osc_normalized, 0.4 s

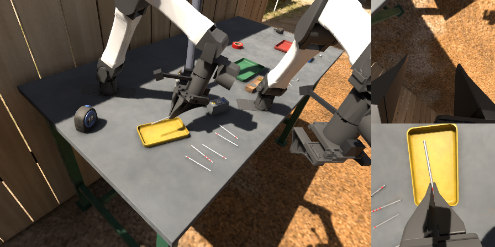R 249 -49 66, 24 -30 -92, -83 -55 -4, 2. L 399 295 127, -2 1 -100, -9 100 1, 75. Camera 780 -33 510, -75 4 -66, -3 99 10

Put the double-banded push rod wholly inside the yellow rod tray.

[0.007, -0.040, -0.115, -0.021, 0.009, -0.001, 1.00, 0.000, 0.000, 0.000, 0.000, 0.000, 0.000, -1.00]
